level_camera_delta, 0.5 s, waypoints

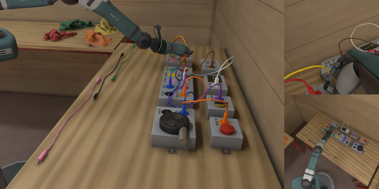R 216 399 1200, 57 47 68, 77 -1 -63, 0, tips 19 37 105, 19 52 108, 6 44 65. Base. Camera 481, 0 46 89, 100 0 0

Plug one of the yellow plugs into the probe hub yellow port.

R497513501500500501500t501513493i503488492m500501498 B500500500
